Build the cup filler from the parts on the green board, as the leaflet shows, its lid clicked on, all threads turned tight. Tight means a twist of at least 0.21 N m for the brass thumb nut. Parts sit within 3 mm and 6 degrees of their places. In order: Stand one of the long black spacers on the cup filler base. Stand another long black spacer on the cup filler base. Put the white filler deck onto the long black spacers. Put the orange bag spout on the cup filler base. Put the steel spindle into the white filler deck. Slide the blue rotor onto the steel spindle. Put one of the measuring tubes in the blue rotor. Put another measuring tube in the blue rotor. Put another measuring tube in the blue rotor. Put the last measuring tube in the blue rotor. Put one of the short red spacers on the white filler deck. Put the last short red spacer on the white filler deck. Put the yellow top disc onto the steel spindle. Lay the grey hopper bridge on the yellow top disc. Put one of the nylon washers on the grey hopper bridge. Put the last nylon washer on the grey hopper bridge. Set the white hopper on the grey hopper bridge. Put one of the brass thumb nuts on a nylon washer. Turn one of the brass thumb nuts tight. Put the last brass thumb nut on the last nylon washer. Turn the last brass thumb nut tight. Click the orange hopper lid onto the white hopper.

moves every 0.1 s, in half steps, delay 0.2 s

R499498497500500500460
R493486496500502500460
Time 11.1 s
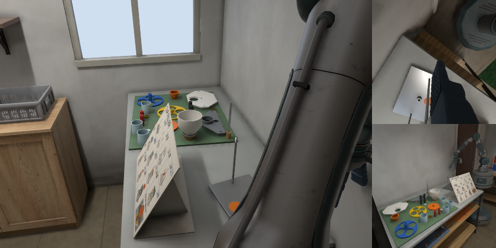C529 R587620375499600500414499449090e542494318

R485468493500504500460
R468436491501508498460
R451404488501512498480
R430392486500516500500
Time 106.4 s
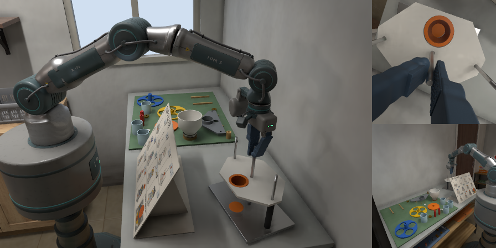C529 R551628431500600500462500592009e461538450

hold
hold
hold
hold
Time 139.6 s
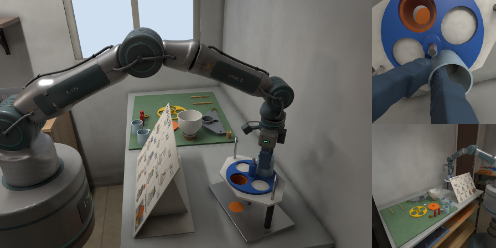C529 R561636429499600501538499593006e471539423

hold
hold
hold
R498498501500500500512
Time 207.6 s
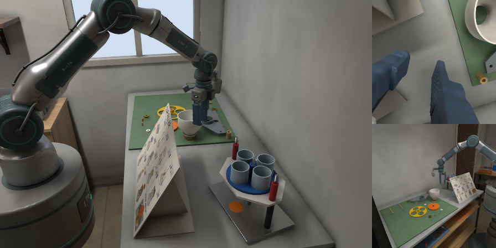C529 R514635506499600501550500586036e446521460

hold
B500503500
B500513500
B499527500
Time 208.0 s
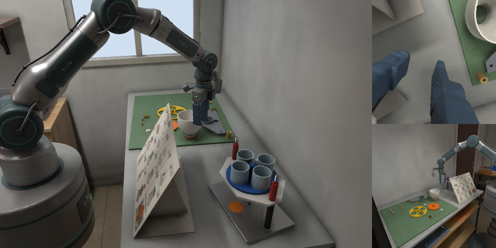C529 R514635506499600501550500586036e446521460

B499541500
B499552500
B499559500
B499562500
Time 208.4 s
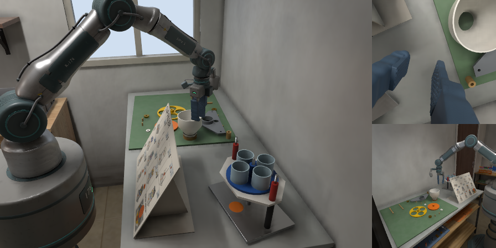C529 R511635521499600501550500586036e443521475

B499562500
B499558500
B499550500
B499538500
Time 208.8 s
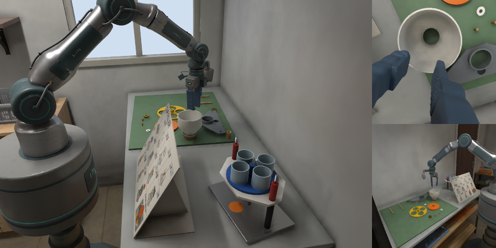C529 R506635547499600501550500586036e439521501

B499525500
hold
hold
hold
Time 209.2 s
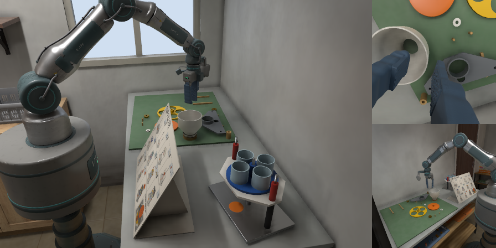C529 R504635558499600501550500586036e436520512

hold
hold
hold
hold
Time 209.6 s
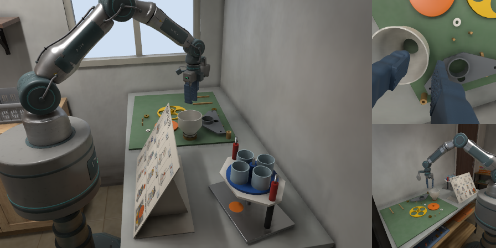C529 R504635558499600501550500586036e437521512

hold
R489506513500494500500
R476518535500486500500
R460534564500476500500
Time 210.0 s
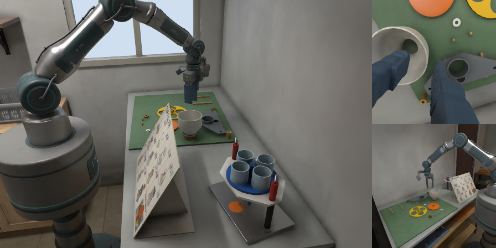C529 R504635558499600501549500587036e436521512

R445546585499468498500
R437554597499464498500
R435556600502462499500
R438556600502462499500
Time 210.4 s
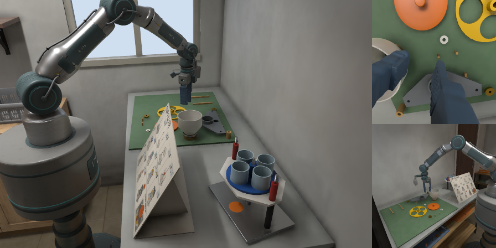C529 R494645575499600499529501596036e434527523

R436554599502462500500
R436554599502462500500
R440550593502464500500
R453540571502472500500
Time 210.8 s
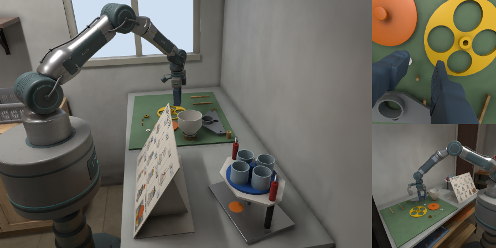C529 R481657597499600499502501600036e430538537

R470524544502482500500
R486508521
hold
hold
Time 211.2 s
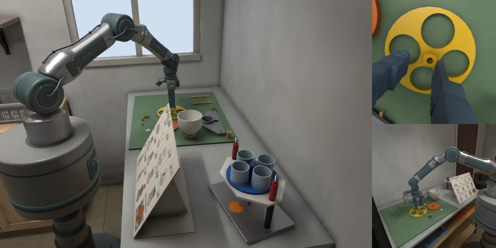C529 R474664608499600499487501599036e427546544

hold
R498518500
R498538500
R498546498
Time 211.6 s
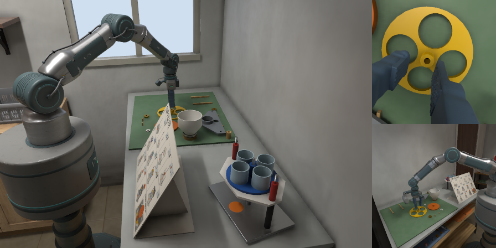C529 R474665608499600500487500599036e427547544

R501536496
R499520494
R499504496
hold
